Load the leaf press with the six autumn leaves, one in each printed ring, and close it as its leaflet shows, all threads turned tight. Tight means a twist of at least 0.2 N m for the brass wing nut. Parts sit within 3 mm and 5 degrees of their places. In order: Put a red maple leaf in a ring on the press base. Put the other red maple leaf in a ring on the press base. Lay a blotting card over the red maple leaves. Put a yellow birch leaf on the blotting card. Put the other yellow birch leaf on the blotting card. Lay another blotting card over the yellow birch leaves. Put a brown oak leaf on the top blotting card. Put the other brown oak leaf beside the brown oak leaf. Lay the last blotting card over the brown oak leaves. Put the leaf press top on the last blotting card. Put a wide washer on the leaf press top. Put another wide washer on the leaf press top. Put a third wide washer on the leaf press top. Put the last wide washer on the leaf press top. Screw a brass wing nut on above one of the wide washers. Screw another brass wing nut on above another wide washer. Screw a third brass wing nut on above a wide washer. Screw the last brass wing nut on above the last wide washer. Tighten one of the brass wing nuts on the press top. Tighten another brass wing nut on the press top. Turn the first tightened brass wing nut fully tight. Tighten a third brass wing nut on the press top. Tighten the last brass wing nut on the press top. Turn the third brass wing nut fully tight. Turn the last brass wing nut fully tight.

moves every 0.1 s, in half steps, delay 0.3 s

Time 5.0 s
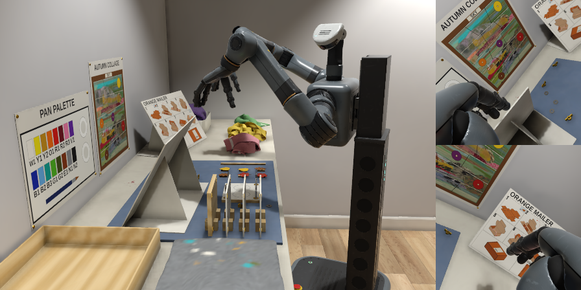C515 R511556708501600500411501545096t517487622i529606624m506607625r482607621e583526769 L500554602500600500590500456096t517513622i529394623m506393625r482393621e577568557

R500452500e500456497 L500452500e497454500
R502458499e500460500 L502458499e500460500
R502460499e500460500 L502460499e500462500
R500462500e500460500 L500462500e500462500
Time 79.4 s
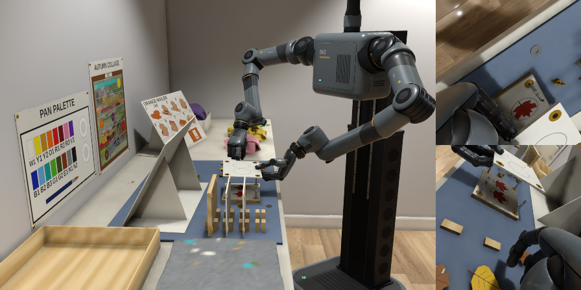C515 R523627662500600500459500409028t517516608i527576609m506544575r487540567e545530758 L537613596400500499500400500000t517461624i524447625m506447625r487447621e643551548

R512532490 L499506498498504494500
R503520497 L499506498498504494500
L500506500496506493500
R501500502 L500506500496506493500
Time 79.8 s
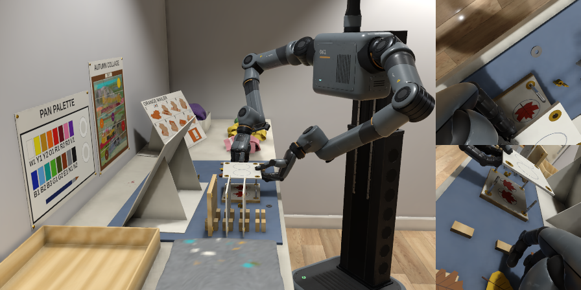C515 R527633658501600500459500409028t517516608i527576609m506544575r487540567e545536756 L537614596400504502497400501000t517461624i524447625m506447625r487447621e642549547

L499506498499504493500
R500500500 L498510501499504493500
L498512501
L500514500499502498500
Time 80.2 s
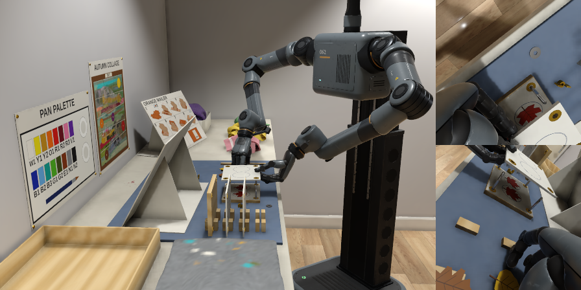C515 R527635658500600500459500409028t517516608i527576609m506544575r487540567e545538755 L536616595401508505492400504000t517461624i524447625m506447625r487447621e640547546

L500516500499500498500
L501516502
L501514502
L500510500500500497500
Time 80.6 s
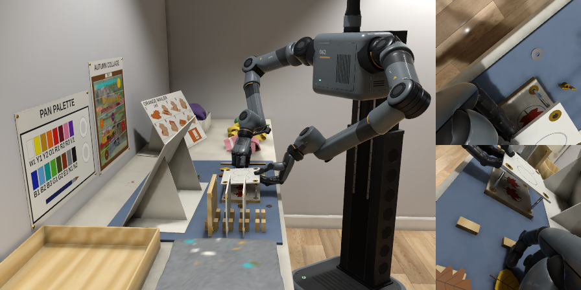C515 R527635658500600500459500409028t517516608i527576609m506544575r487540567e545538755 L536619595401512507488401505000t517461624i524447625m506447625r487447621e638547547

L500506500499500496500
L498502501499500496500
L500502500499500496500
L500504500
